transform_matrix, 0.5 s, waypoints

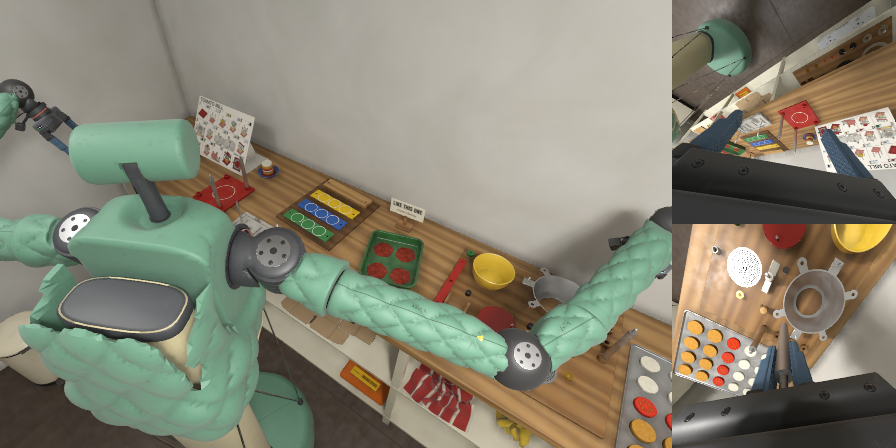R 262 -1129 307, 0 0 -100, 97 24 0, 17. L 523 645 420, 12 -41 -90, 96 29 -1, 110. Base. Camera -434 -465 1098, 70 12 -70, 16 -99 -1
right matrix: -0.243 0.970 0.002 0.262 0.970 0.243 -0.002 -1.129 -0.002 0.002 -1.000 0.307; gripper: 0.017
left matrix: -0.262 0.958 0.117 0.523 0.865 0.286 -0.412 0.645 -0.428 -0.007 -0.904 0.420; gripper: 0.110
base: 0.000 0.000 0.000

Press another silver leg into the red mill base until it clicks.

right matrix: -0.242 0.970 0.005 0.259 0.970 0.242 0.003 -1.135 0.002 0.006 -1.000 0.303; gripper: 0.000
left matrix: -0.259 0.958 0.120 0.519 0.867 0.285 -0.408 0.639 -0.425 -0.002 -0.905 0.425
base: 0.027 0.046 -0.012
